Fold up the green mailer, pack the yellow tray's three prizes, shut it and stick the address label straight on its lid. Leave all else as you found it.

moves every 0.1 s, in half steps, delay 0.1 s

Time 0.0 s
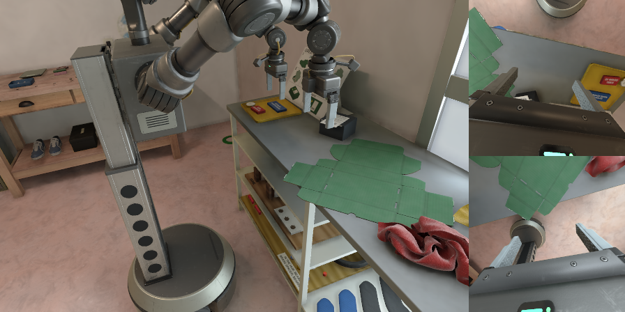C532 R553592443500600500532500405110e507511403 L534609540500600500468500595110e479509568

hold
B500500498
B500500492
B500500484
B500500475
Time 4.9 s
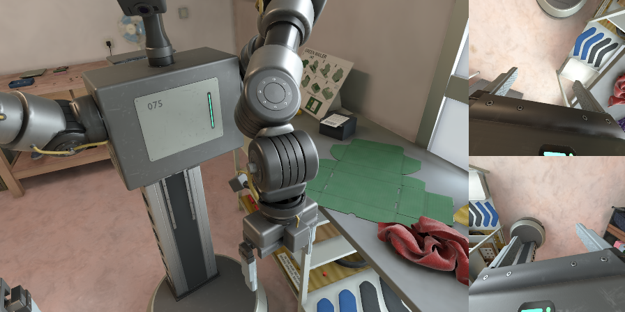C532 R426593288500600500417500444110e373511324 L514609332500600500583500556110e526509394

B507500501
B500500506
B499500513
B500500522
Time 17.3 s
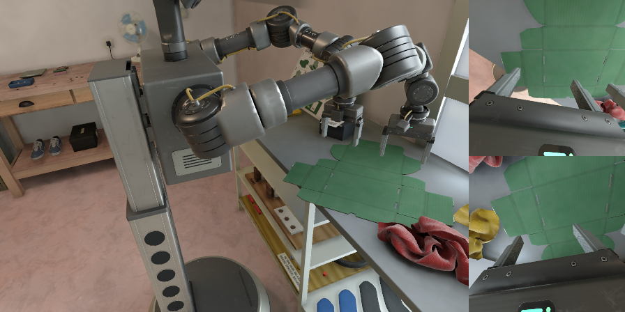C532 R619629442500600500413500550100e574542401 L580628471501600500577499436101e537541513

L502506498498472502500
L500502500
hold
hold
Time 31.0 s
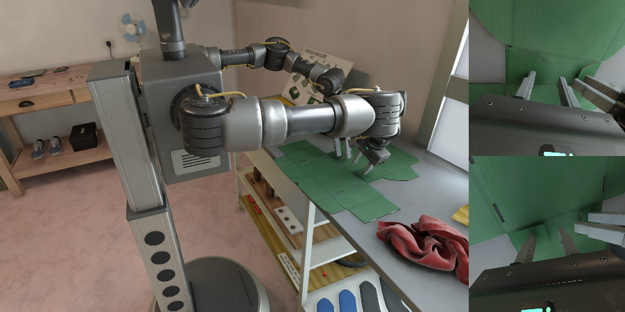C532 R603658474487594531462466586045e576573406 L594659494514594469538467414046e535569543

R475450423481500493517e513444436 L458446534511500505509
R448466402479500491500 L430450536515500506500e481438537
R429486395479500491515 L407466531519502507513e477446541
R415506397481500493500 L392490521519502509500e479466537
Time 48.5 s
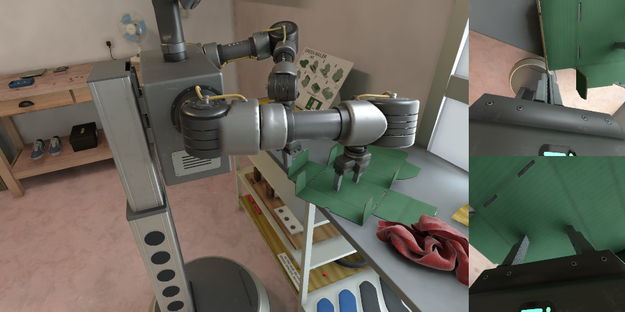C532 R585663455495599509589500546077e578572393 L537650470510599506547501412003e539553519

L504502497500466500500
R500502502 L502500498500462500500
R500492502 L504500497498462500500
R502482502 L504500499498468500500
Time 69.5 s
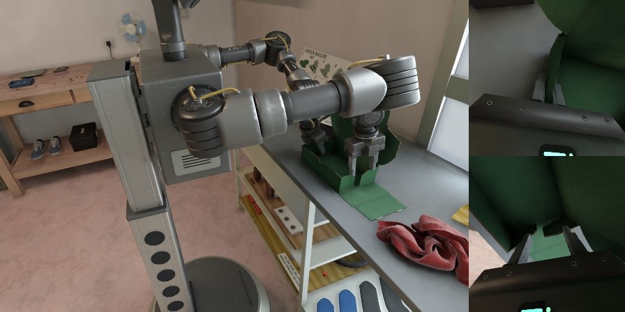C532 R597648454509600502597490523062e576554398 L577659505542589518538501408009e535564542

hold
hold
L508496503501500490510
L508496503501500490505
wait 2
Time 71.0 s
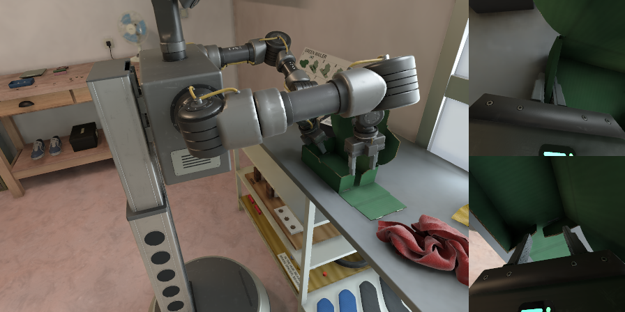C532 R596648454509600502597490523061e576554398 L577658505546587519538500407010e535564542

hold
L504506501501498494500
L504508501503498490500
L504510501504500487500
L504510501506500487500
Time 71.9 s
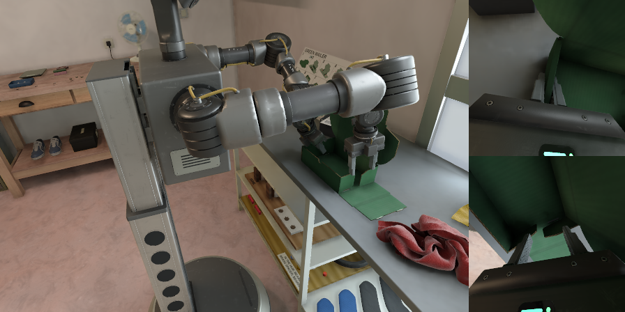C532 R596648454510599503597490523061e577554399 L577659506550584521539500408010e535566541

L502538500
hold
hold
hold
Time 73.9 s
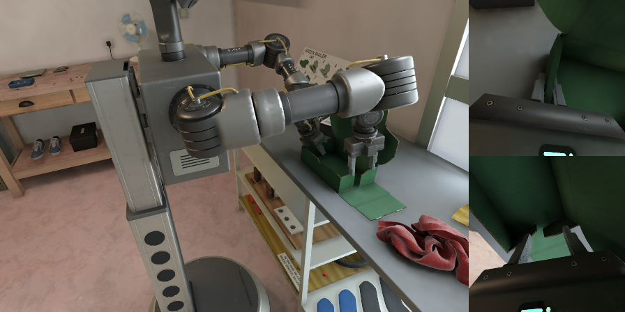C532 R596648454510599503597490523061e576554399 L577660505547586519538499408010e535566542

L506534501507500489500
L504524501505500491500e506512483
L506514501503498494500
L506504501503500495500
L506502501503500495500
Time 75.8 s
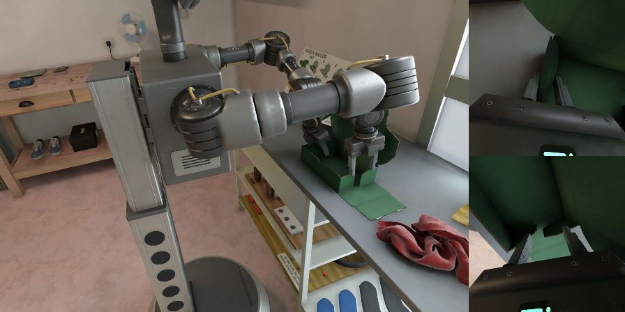C532 R596648454510600502597490523062e576554398 L578659504538591515538499408028e535564542

L499506510502500500490
L501504508501500496491
L501500506503500494490
L503498504503498492500
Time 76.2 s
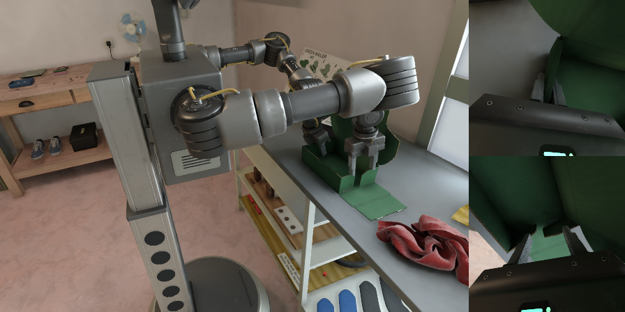C532 R596648454510600502597490523061e576554398 L577660505537592515538500407009e535565543

L505494503505498489500
L505492503506498487497
L506490503506500485505
L508490503505500481500
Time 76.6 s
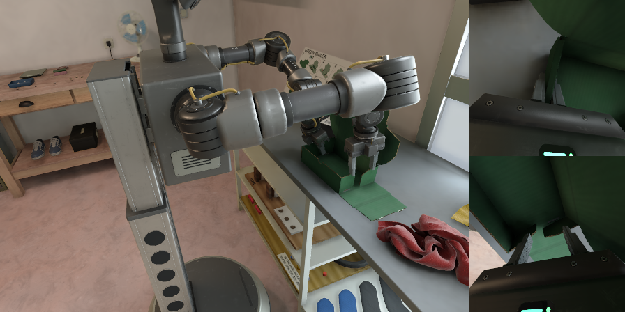C532 R596648454509600502597490523062e576554398 L577660505538591517538501408009e535564543

L508492503505500479500
hold
L508498503
hold
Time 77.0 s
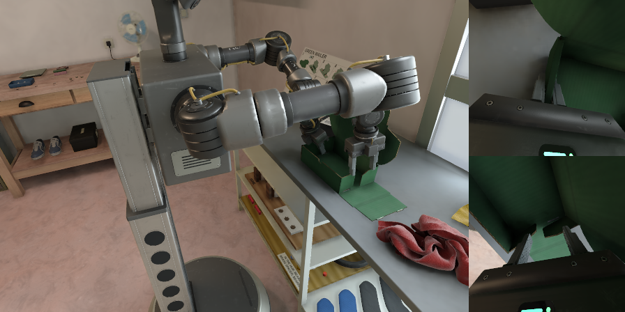C532 R597648453509600502597490523062e576554398 L577659505541589519539502408009e535564541

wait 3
L506498503500502488510
L506498503500502488505
hold
L504502501
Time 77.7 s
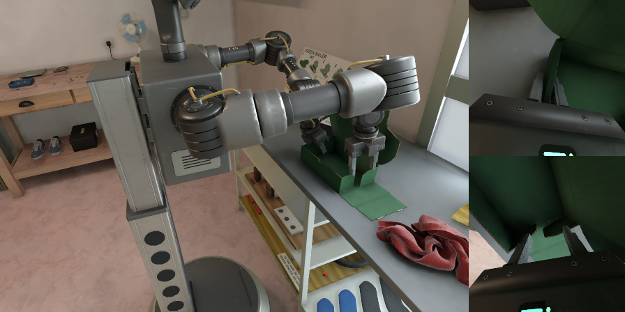C532 R597648454509600502597490523062e576554398 L577658505543588519539501408019e535564542

hold
hold
hold
hold
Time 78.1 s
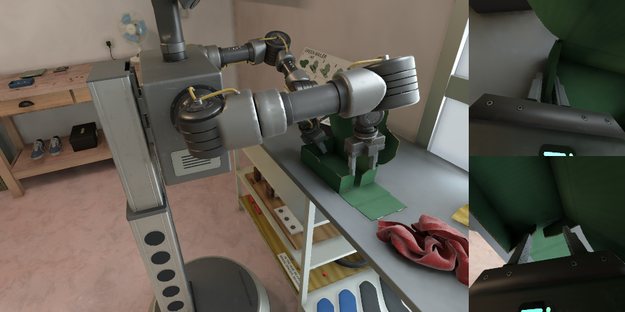C532 R596648454510600502597490523061e576554398 L577658505546587519538500408018e535564542

L502502502500500500496
hold
L502502502
hold
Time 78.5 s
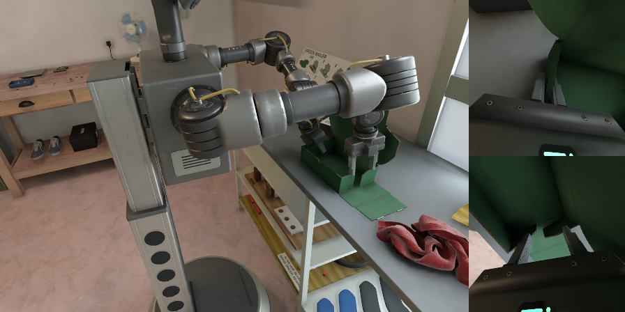C532 R596648454510600502597490523061e576554398 L577658505546587519538500408010e535564542

hold
L502506502503500495500
L502508502505500491500
L502512502505500489500
L504514499505500489500
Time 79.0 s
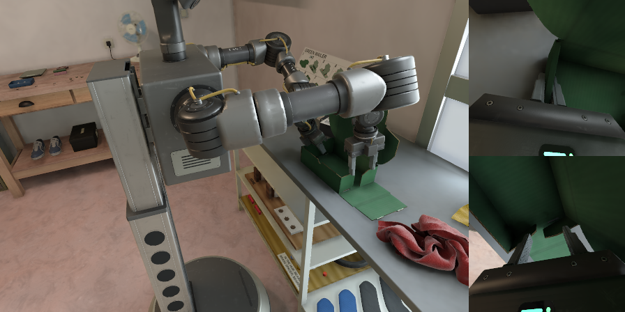C532 R596648454510600502597490523061e576554398 L577659505549585520538500408010e535565541

L502520500505500491500
L502524500
R504504501500500500500 L504502499500500502500
L504502501
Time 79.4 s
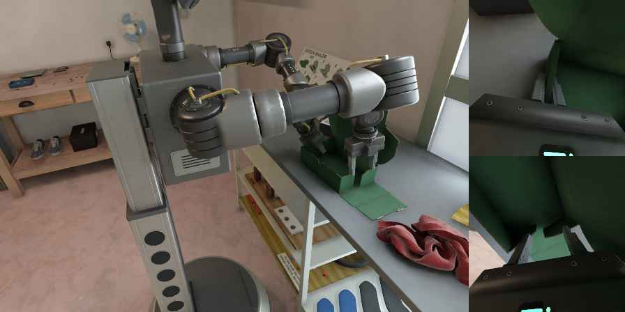C532 R596648454510600502597490523061e576554398 L577659506550584521539500408010e535565541

R504504501
hold
hold
L502502500501500496500
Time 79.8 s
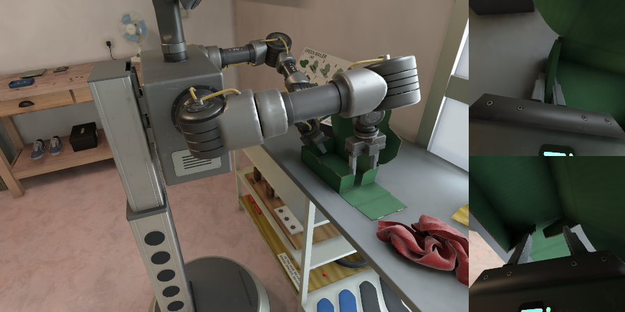C532 R597647454510599502597490523062e576554398 L578659506549585520538500408010e535565541

R498510498 L502504500
R497524496500500502500 L500508500505500491500
R495532495499500504500 L498514498506500487500
R497534494499500504500 L498520498
L502528500503502492500
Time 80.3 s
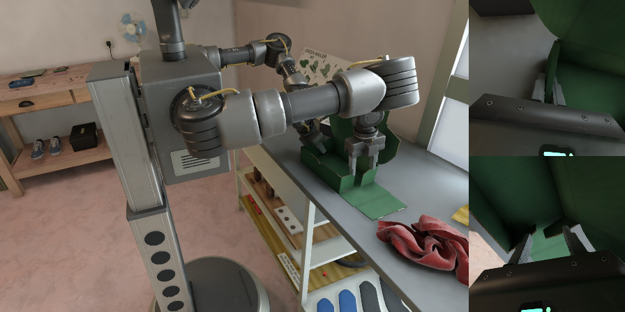C532 R597648454510599503597490523061e577554398 L577658505552583522539500408010e536565540

L504536499
L504540499
hold
hold
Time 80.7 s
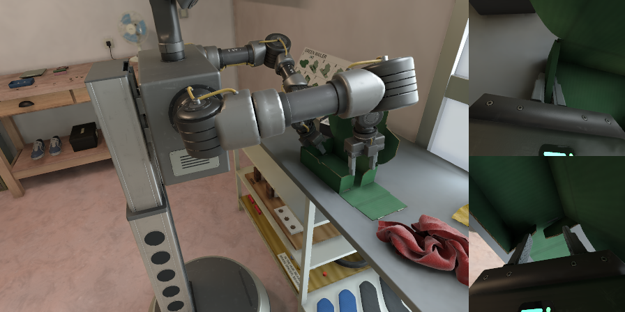C532 R596648454511599503597489523061e577555398 L577659505552583522539500408010e536566540

hold
hold
L504540501
L504544501
hold
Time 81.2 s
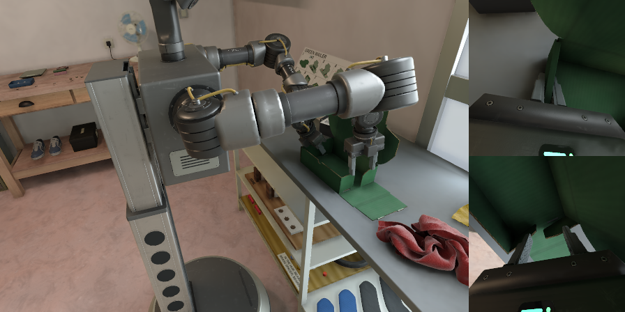C532 R596648454511599503597489523061e577555398 L577659505551583521539499408010e535566541

hold
hold
hold
hold
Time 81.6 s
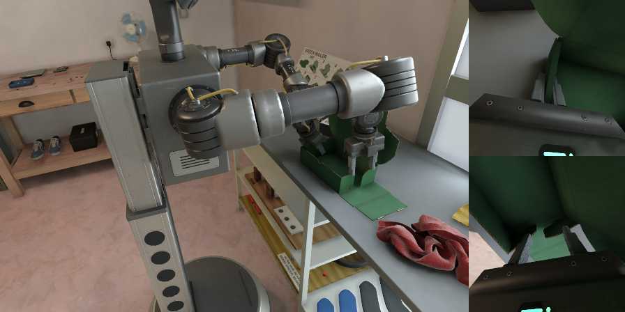C532 R596648454510599503597489523061e577555398 L577659505550584521539499408010e535566541

R499516494497492506500 L506534501507502489500
R495498491497482508500 L506528501505502489500
R494478483497466508500 L506520501505502489500
R494460471499454508509 L505514503505498489500
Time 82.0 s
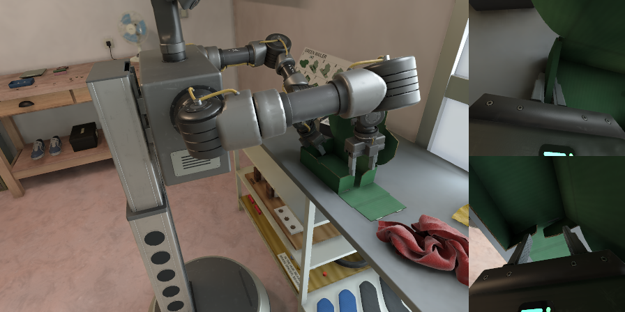C532 R596647453507600503595492530062e576554398 L577660505549585520538499408010e535566541

R503464451499440508500 L505512505505498489500
R513480430501428508515e497468436
R519494417503422506500e496474426
R521500414503420506500e494480430
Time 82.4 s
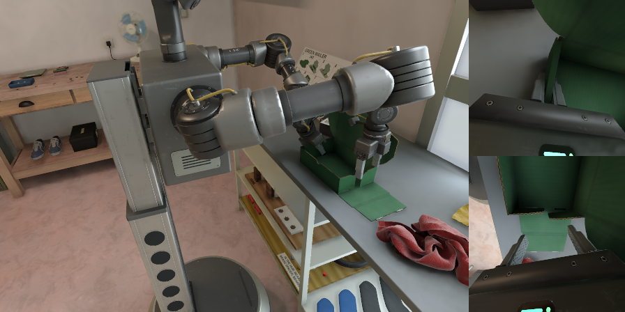C532 R596641442501600504575496567080e576548388 L576659505549585520538499408010e535566541

R517520435500420502500e496494458
R515540462502422500500e500506486
R513552478502422498500e505526493
R513554480501422496500e507538491
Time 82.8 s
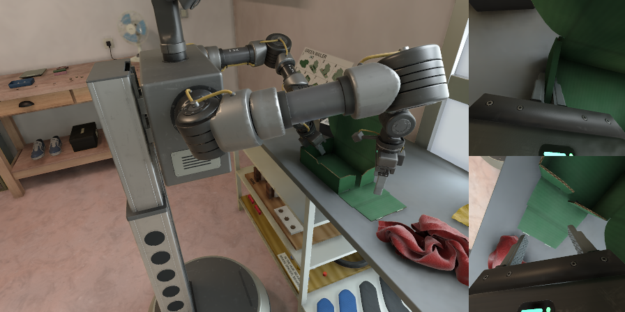C532 R599645430497600505530496595080e575546379 L576659505550584520538499408010e535566541

R515554478501422496500e507542489
R513552478501426496500e505540491
R512546482501434496500e503530494
R510536486502446498500e503528492
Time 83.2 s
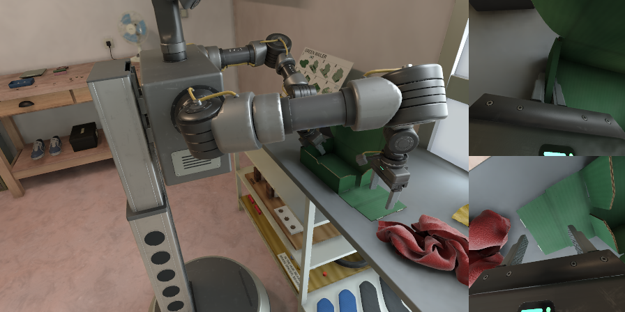C532 R602655426497600505479495598080e577553377 L576659505549585520538499408010e535566541

R507522491502468498500
hold
hold
hold
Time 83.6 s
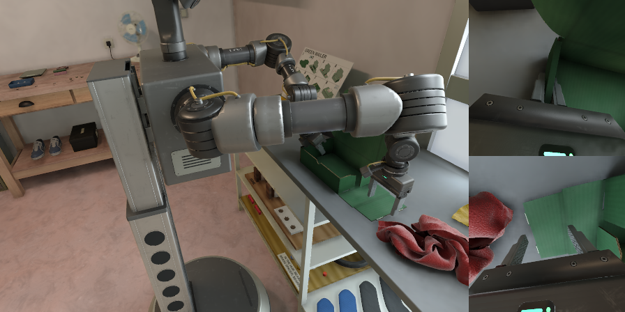C532 R602659424498600505460494591080e577557376 L576659505550584520538499408010e535566541

hold
hold
R502502502
R505504503
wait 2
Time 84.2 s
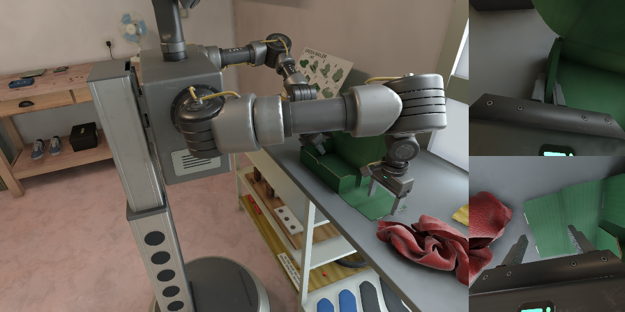C532 R603659424498600505460494592080e577557376 L576659505550585520538499408010e535566541

hold
R500510500
R500516498498500502500
R500522498
R498520500
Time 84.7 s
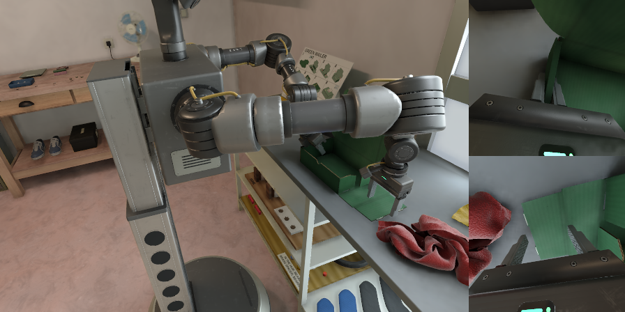C532 R602660424498600505460494592080e577558376 L576659505550585520538499408010e535566541

R495516509
R494510515
R495506519
R495504519
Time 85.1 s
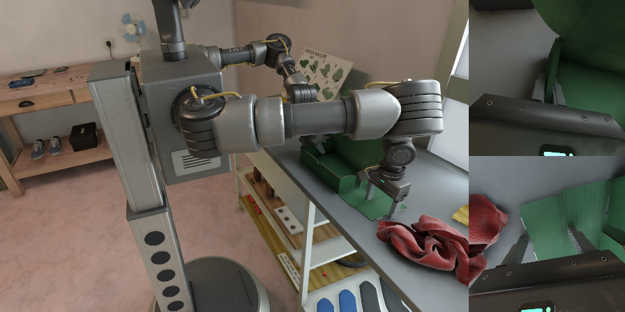C532 R602663425497600504460495592080e577560378 L576659505550585520538499408010e535566541

R496500517502500502500
R498492512506500503500
R498474512517500508500
R498456512530500512500
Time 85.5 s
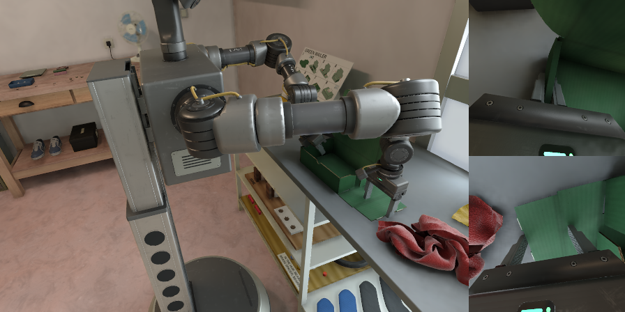C532 R601663427497600505461495592080e577560379 L576659505549585520538500408010e535566541

R495440519539500517500
R491434525543500518495
R489436534541498517500
R487446536534500513490
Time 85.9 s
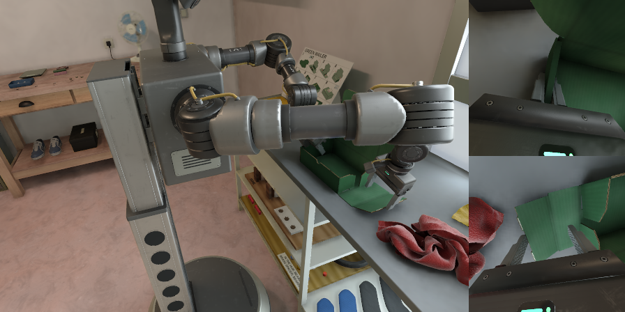C532 R600652429488596525463472589080e575557366 L576659505549585520538500408010e535566541

R485462540528500512500
R487474538524500511500
R491488525
hold
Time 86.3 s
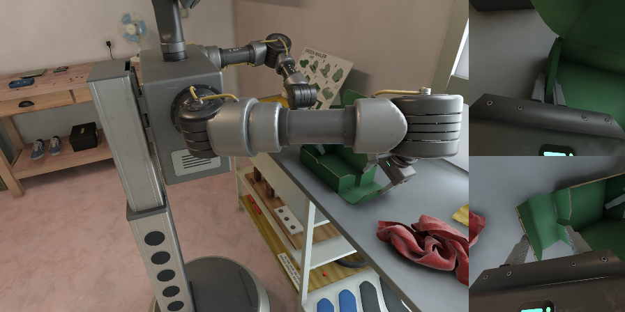C532 R598644435481588543466453582070e574558359 L576659505549585520539500408010e535566541

hold
R501502504502500502500
hold
R501502504502500502495
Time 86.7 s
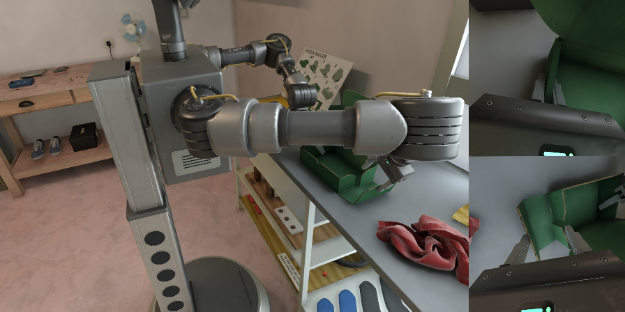C532 R597643436480587545466451580070e574559359 L576659505549585520539500408010e535566541

R495506511501500496500
R489510524502500488492
R481504539501502478500
R477492552500502468496e501486504
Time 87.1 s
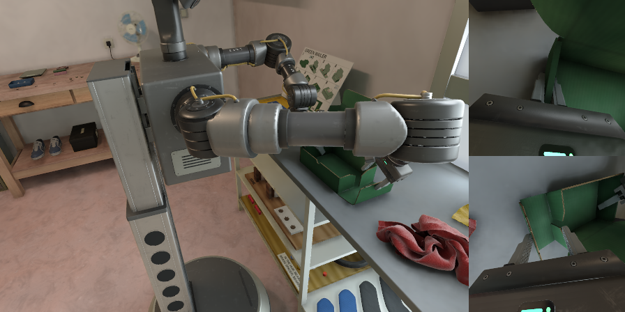C532 R596643438484587546465451580060e574559358 L576659505549585520538500408010e535566541

R474484562495504462500e506474525
R471482571493504463488e511472553
R484466547486506472500
R508442501478506485478
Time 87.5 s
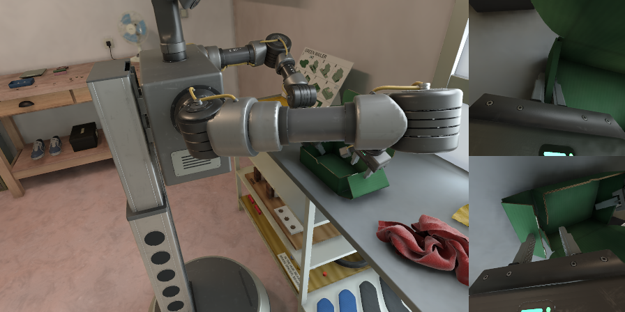C532 R591641449506590544456463582044e574556363 L576659505550584520538500407010e535566542

R531436447474506502500
R542452411478504515482
R549490386485502524500
R554528376492500529500e489514447
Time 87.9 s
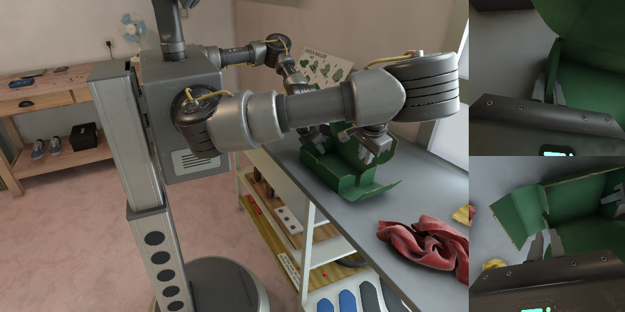C532 R594630443510595530458477588011e573544366 L576659505550584520538499408010e535566541

R550568382498498529500e493536452
R543594401504500526500
R529612431507500521500
R517614465510500513500
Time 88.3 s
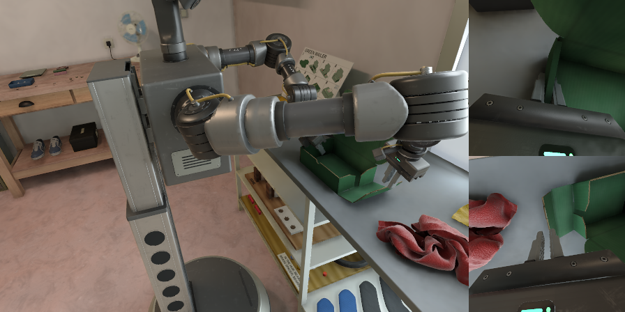C532 R603640420492596527462472588011e572550357 L576659505549585520538500408010e535566541

R507588489509500507500
R502544498
R500510502
hold
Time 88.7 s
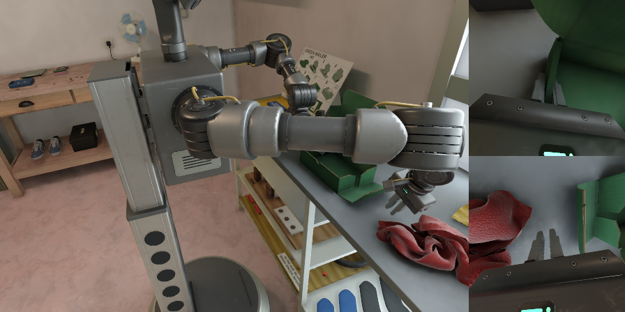C532 R605657416485593533465464586011e573563356 L576659505549585520538500408010e535566541

hold
R496512517502500500500
R488516530504500501520
R485500536500500500500
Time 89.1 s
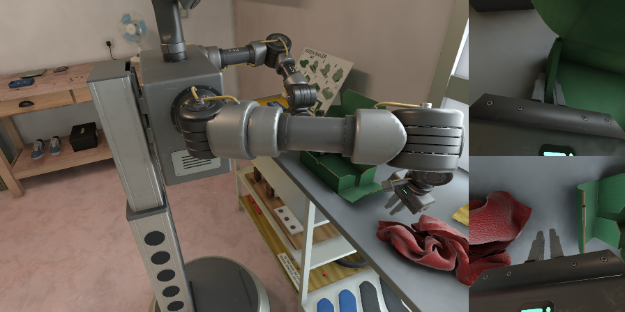C532 R605657416486593533465464586011e573563356 L576659505549585520538500408010e535566541

R489474536500500498535
R488450542507500493500
R484446549516500488512
R480450561528498484500e484494460
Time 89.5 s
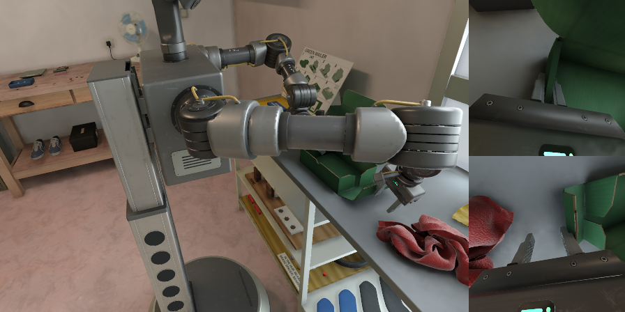C532 R602654424487593535464463586052e573562357 L576659505549585520538499408010e535566541

R476460576536496483500e486508458
R473474582538496483500
R473488580536494483500
R467500567526494484500
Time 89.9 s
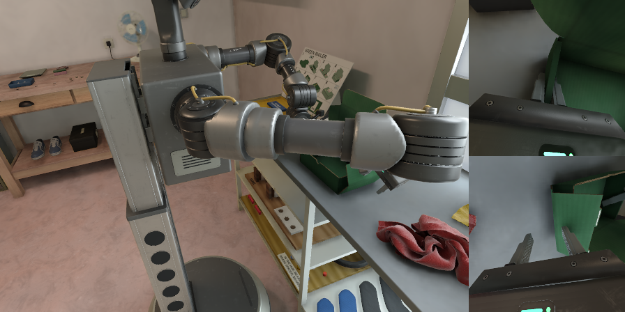C532 R597645437497584554458450576057e571563350 L576659505550584520538500407010e535566541

R463508552516496488493
R468508545505500489500
R475506542495504491490
R485508536487506492500
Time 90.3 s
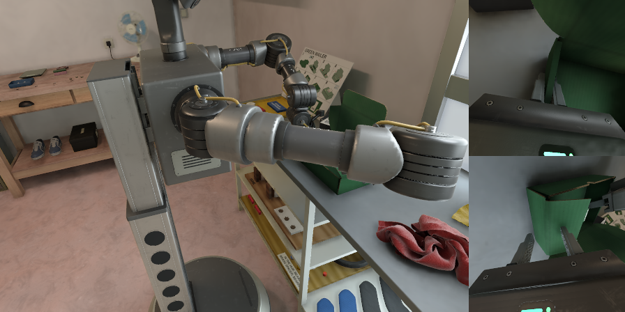C532 R590645449504577564451446568050e570568349 L576659505550584520537500407010e535566541

R492508527483506492500
R498506516483504494500
R503504508487504496500
R503504504
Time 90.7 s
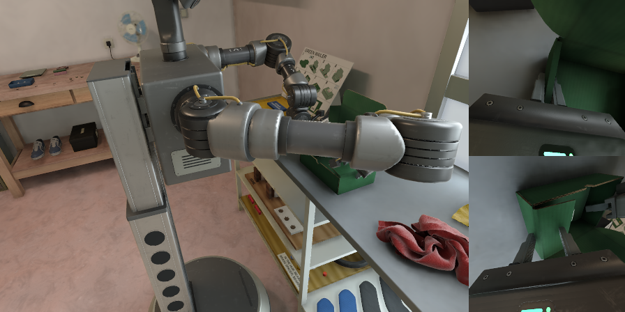C532 R588646454511582556451455575048e573566357 L576659505549585520538500407010e535566541

R502504502498500500497
R500504502500500500497
R500504502500500500497
hold
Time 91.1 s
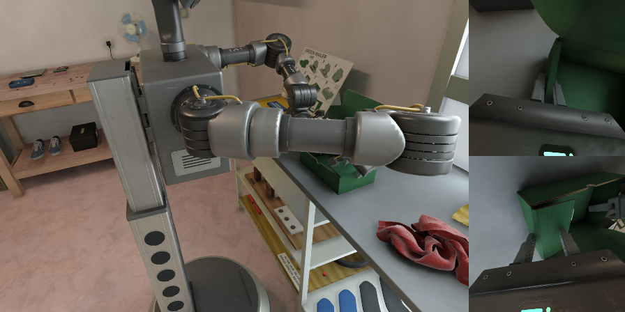C532 R588646454512583554451457576045e574565359 L576659505549585520538500408010e535566541

R501502504
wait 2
R503510504488504498497e509482533
R505520505475510491500
R509528507466512489496
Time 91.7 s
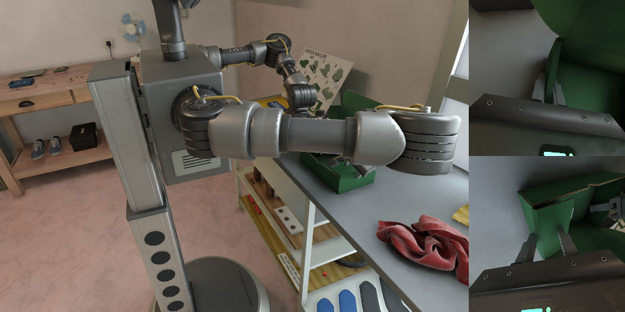C532 R588646454514584552452460578043e574564360 L576659505549585520538500408010e535566542

R515534508466514487494
R521542507470514488500
R527546506474512485497
R531546504478510487500
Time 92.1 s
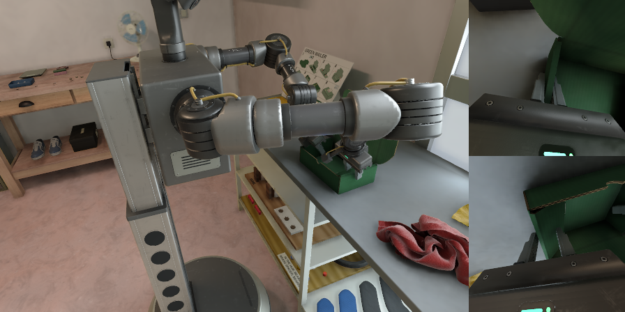C532 R590651454526592531457482588037e577559378 L576659506549585521539500408010e535566541

R529544504482508488500
R527536504487508492500
R523528503489506493493
R518518496
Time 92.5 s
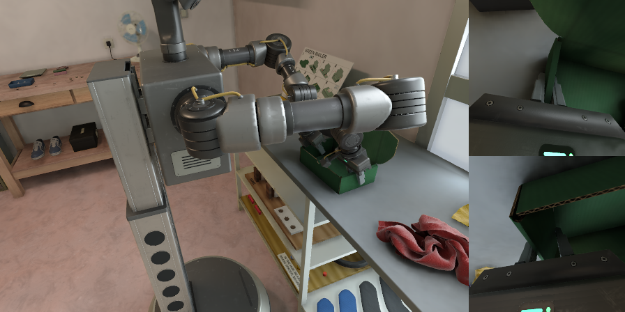C532 R595658456534592518461497592034e578562391 L576659506549585521539500408010e535566541

R511512494498502498490
R509506489500500498490
R505504493501500496491
R507500493501500494500
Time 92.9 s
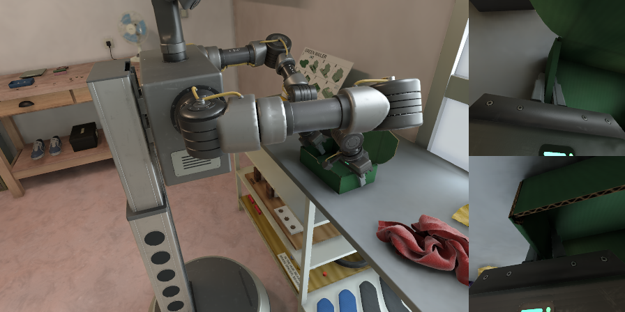C532 R597660454536592515462500593017e578563392 L576659506549585521539500408010e535566541

R504498499503500492497
R506494501505502489500
R506492501506502487500
R506492503506500487500
